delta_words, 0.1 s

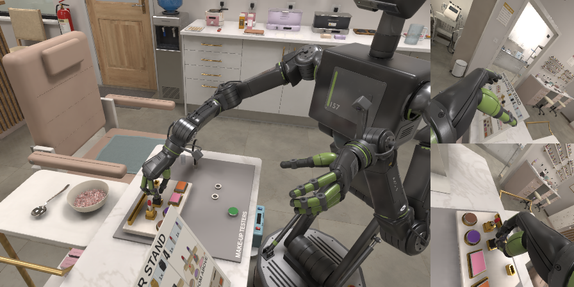R -176 647 677, -9 100 -4, -79 -9 -61, 7, tips 15 35 123, 24 52 124, 5 61 124, -10 43 56, -22 42 51. L 153 358 415, -96 28 2, 7 17 98, 96, tips 15 12 123, 21 -106 124, 4 -106 125, -13 -107 122, -28 -104 102. Base. Camera 738, 1 56 83, 100 -2 0

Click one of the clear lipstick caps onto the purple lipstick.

R right 2 down 20 away 3 tipaway 1 tipright 1 close 7t503522491i498494497m500488496r500500500l501500500 L left 1 tipaway 0 B500500500
